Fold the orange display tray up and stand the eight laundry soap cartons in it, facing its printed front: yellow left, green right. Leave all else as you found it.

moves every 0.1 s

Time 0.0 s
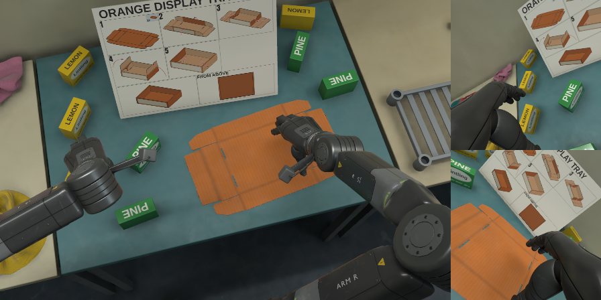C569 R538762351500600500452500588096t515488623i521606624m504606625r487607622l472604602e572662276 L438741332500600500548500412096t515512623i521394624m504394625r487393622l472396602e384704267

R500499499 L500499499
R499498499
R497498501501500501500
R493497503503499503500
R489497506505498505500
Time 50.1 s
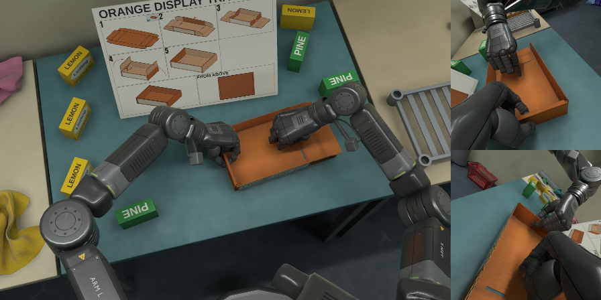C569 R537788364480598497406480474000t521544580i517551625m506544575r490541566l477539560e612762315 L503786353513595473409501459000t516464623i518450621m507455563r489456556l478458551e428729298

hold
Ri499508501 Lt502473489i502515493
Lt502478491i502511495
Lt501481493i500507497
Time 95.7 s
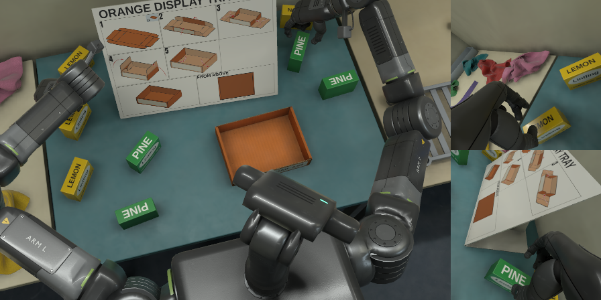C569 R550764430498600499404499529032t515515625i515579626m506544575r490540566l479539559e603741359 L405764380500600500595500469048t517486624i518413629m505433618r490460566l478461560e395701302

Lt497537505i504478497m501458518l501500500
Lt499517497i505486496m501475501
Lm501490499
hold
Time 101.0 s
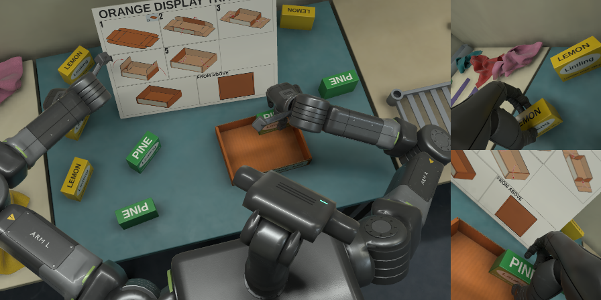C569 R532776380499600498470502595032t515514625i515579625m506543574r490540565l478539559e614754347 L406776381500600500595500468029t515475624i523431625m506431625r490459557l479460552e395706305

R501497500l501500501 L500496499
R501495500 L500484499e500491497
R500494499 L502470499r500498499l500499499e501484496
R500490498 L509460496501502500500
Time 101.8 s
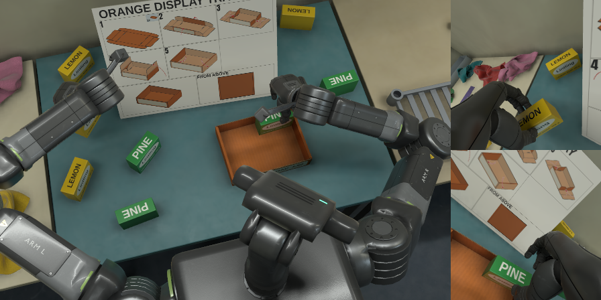C569 R533767381498600498473502596033t515514625i515580625m506543574r490541566l479539559e613751350 L418760376500600500591500458029t515475624i523431625m506431625r490457556l478458551e395698302

R526489514500526504500t500487500i500513500e508492498 L556492480500515500500
R533497517500532505500t500484500i500516500e514490495 L558494484499515500500
R534500517500534505500t500486500i500513500e514488495 L560495489500516500500
R534500517501534505500e514485495 L560495494500516500500
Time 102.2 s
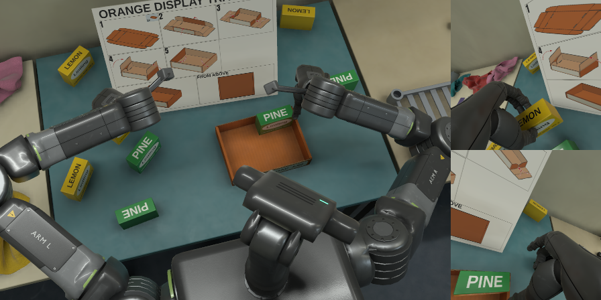C569 R546765388491600500518502598063t514494625i515600625m506543574r490541566l479539559e618746348 L444758369499600501578501438029t515475624i523431625m506431625r490457556l478458551e400694307

R533501517502533505500e514484495 L560497497500515499500
R533501517503533505500e512483496 L560498500500515499500
R533501516503534505500e510482498 L560499501500516499500
R532500516503534504500e508479500 L559499502500516500500
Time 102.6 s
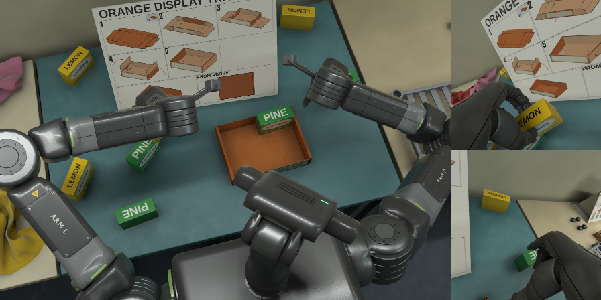C569 R559766396486599509560501580064t515493625i515600625m506543574r490541566l479539559e623740347 L468757370500600500563500422029t515475624i523431625m506431625r490457556l478458551e411691318

R532500516504533503500e507477500 L559499502500516500500
R531500516505533503500e505477501 L558498502500515500500
R531500515505532503500e503479502 L558498501500515499500
R526500513504528502500e499483504 L559498501500515499500
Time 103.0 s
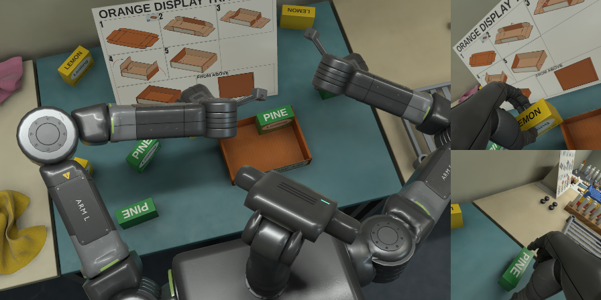C569 R572766403488597521589501546064t515493625i515600625m506543574r490541566l479539559e625731347 L491757371499600500546500411029t515475624i523431625m506431625r490457556l478458551e426690328

R520499510503522501500e499488503 L557498502500515499500
R511499505502513500500 L549498501500514500500
R504499501501506500500 L538499500500511500500
L522498499
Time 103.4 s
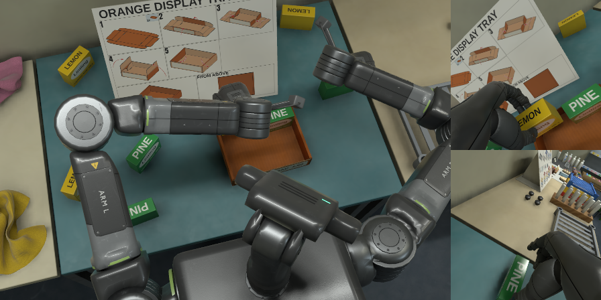C569 R576766405491596525595501531064t515493625i515600625m506543574r490541566l479539559e624728348 L510757372499600500529500404029t515475624i523431625m506431625r490457556l478458551e440691334

L507498499501502499500
hold
hold
hold
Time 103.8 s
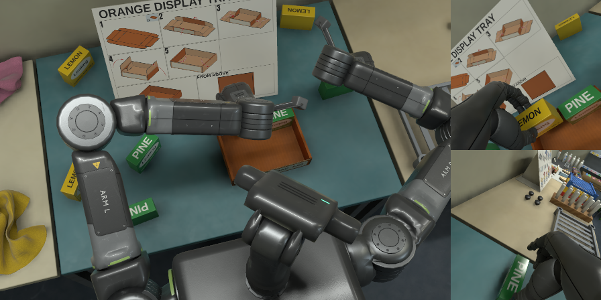C569 R576766405491597525595501531064t515493625i515600625m506543574r490541566l479539559e624728348 L511757372500600500529500404029t515475624i523431625m506431625r490457556l478458551e441691334

hold
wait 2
R499498499 L498498499
hold
hold
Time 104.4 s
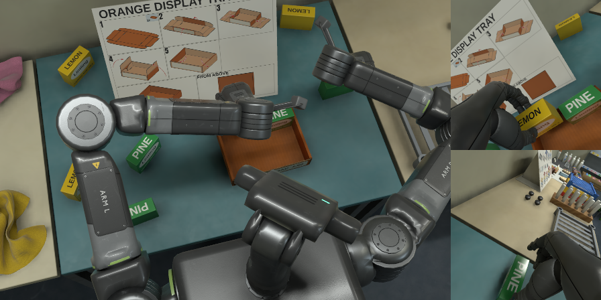C569 R576766405491597525595501531064t515493625i515600625m506543574r490541566l479539559e624728348 L510757372500600500529500404029t515475624i523431625m506431625r490457556l478458551e441691334

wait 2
Ri502501500m500500505
Rt500498500i504503500m499502521
Rt501496499i507504499m498523542 Lt500484495
Rt501495499i507505499m500555543
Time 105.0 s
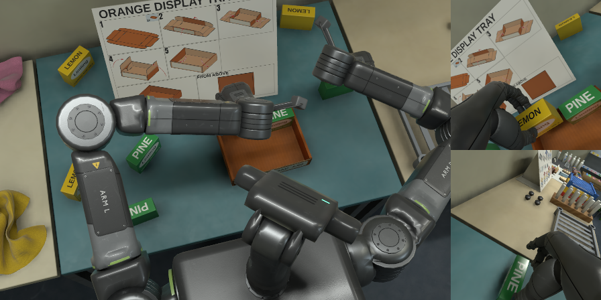C569 R576766405491597525595501531068t515491624i519601625m505547599r490541566l479539559e624728348 L510757372500600500529500404029t515475624i523431625m506431625r490457556l478458551e441691334

Rm501553527
Rm502537508
Rm501517500
hold
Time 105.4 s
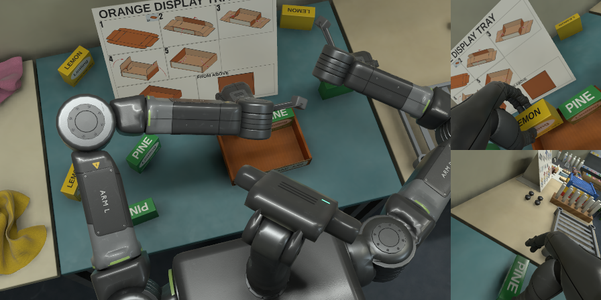C569 R576766405491597525595501531096t516488623i524605624m506603626r490541566l479539559e624728348 L510757372500600500529500404029t514475624i523431625m506430625r490457556l478458551e441691334

hold
hold
hold
hold
R499508499 L499510499
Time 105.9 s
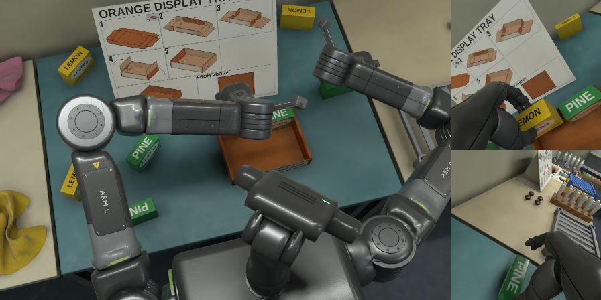C569 R576766405491596525595501531096t516488623i524606624m506606625r490541566l479539559e624728348 L510757372500600500529500404029t514475624i523431625m506430625r490457556l478458551e441691334

R499518499t499502501i500499501m500498500 L499522499499501500500e504509504
R499525499 L500530499t502484496m500508497
R499522499500500499500t500508501i500498501m500498500 L500529500
R499514498t500512501i500493501m500493500 L499526500500500500500
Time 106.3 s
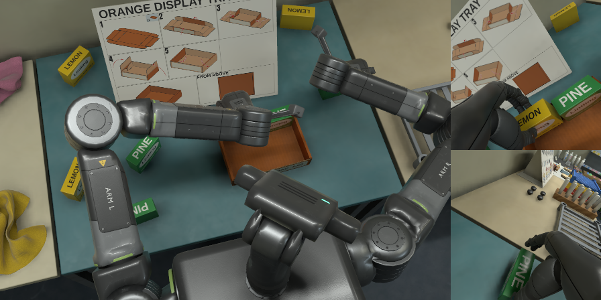C569 R576776406492597525595500531096t515492624i524604625m506604625r490541566l479539559e624731348 L511769372500600499528499404029t514475624i523431625m506431625r490457556l478458551e442696336

Rt500511501i500488501m500488500 L497522500
R499500498t500500501i500495501m500501500 L496516501500501500500
Rt500506503i500499501m500500501r500500499l500500499 L495512502t501488497i500506498m500506498
Rt499510503i500499501r500500497l500500497 L496506502t500496499i500502499m500502499
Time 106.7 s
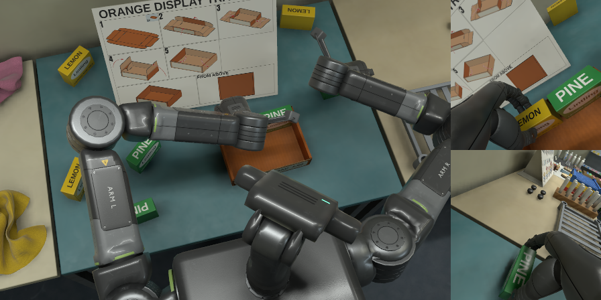C569 R576776405492597525595500531091t516495625i524600625m506601626r490541566l479539559e624732348 L509776373499600499527499404029t514475624i524431625m506431625r490457556l478458551e442701337

Rt499510502i499495501m500495500 Lt500501500i500499500m500499500
Ri499492502m500495500r500500497l501500497 Lt500501500i500498500m500498500
Rt500509501i499492502m500494500r500500497 Lt500501500i500498500m500498500
Rt501511501i500492501m500494500l501501498 Lt500501500i500497500m500497500
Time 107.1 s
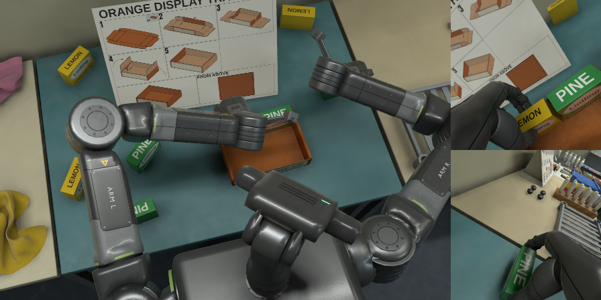C569 R576776405492597525595500531087t515497625i524599626m506599626r490540561l479539555e624732348 L509776373500600499527499404034t514478624i524429625m506429625r490457556l478458551e442702337

Rt501513501r500500497l500501498 Lt500505500i500494500m500494500r500501501l500501501
Rt501514501i499491501m500493500l500501498 Lt500509500i500493500m500493500r500501502
Rt501516501i499490501m500492500r500501497l500500498 Lr500502506l501502505
Lt501504500r500501504l501501504
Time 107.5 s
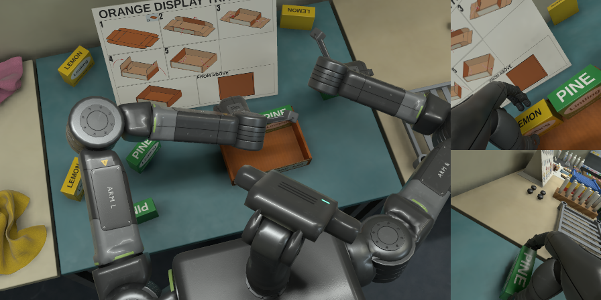C569 R576777405492597525595500531086t515498625i523598626m506598625r490541558l479540553e624732348 L509776373500600499527499404049t514486624i524422625m506421625r490459560l478460554e442702337

Rr500501498l500501498 Ll501501506
Lr500502503
L499497499r500502503l500501504
Rr500501499 L499495499r500501503l500500502
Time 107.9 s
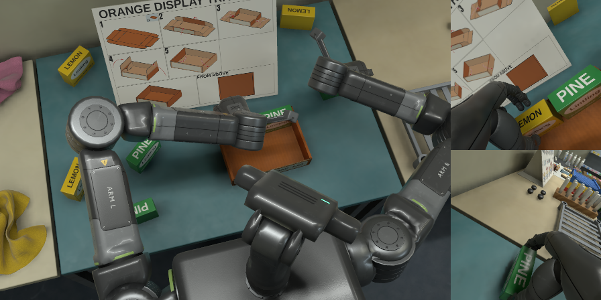C569 R576777405492597525595500531086t515497625i523598625m506598625r490542557l478541551e624732348 L509776373500600499527499404050t515486624i524421625m506421625r490461564l478461559e442701337

R500496499 L499493499
R500483499 L500491498r500499501
R499467499500499500500 L499487498r500499501
R496456497500494500500e504479500 L497477498r500499501e498485495
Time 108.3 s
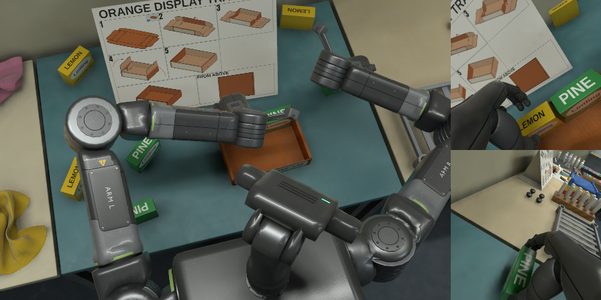C569 R576769405492597524595500532086t515497625i523598625m506598625r490542556l478541551e624730348 L509772373500600499527499404050t515486624i524421625m506421625r490460565l478461560e441700337

R493454494500487500500e508472496 L491470498500501501500t500502500i500496500m500497500
R490463490500478500500e514476489 L474475497500505502500t500508500i500491500m500491500r500500501
R488475487500471500500e518486483 L455487495499509502500t500513500i500486500m500486500
R485487486500467500500e519493480 L442497495499511503500t500517500i500487500m500483500
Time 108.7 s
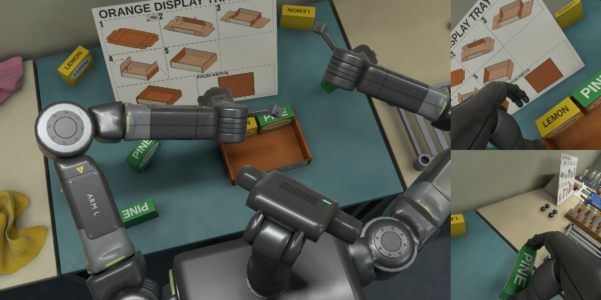C569 R572757401484597520580500560086t515498625i523598625m506598625r490542556l478541551e629722344 L497764372497600498520499402072t515496624i524410625m506410625r490460566l478461560e431693331

R483491487500466500500 L439499495500511503500t500514500i500488500m500487500
R484494487500465500500 L439500494500511504500t500508500i500492500
R485495487500465500500 L440500493500511503500
R485496486500465501500 L440500494500512503500e451506455
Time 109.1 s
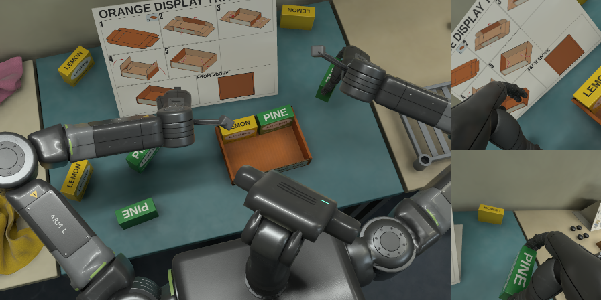C569 R566755397478597512548500588086t515498625i523598625m506598625r490542556l478541551e636721336 L476764371493600499506500400093t515507624i524399625m506400625r490460566l478461560e409695317

R484496486500465501500 L439500494500512503500e455506451
R484496487501466500500 L440499494500511504500e460507450
R484496487501466500500 L438500494500511504500e464511448
R484495487500466500500 L439500494500512504500
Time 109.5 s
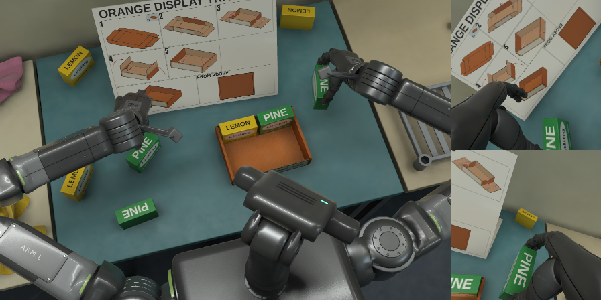C569 R560754392474597501503500600086t515498625i523598625m506598625r490542556l478541551e641721329 L452765368488599501490499400093t515507624i524399625m506400625r490460566l478461560e392698297

R484496487500465500500 L439500495501512504500
R484496488500465501500 L441500501501512504500
R484497487500466501500 L442500509501512504500
R483497487500465500500e496499507 L447500522501512504500e496505486
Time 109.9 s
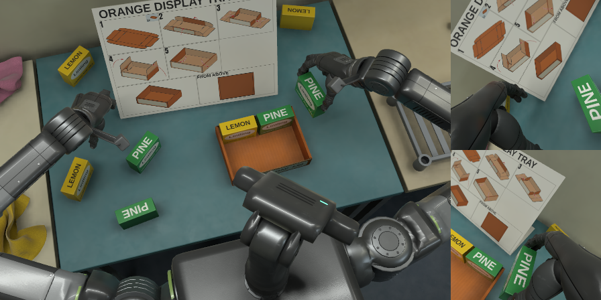C569 R553753386476596488457500590086t515498625i523598625m506598625r490542556l478541551e641722328 L428765369484599504474499403093t515507624i524399625m506400625r490460566l478461560e384705280

R483498487500465500500e494499511 L454500534501512503500e500499506
R483498488500465500500 L464500545502512503500e507498524
R484500487500465500500 L473501552502511503500e512502535
R483501487501465500500 L480500556502509503500e516504543
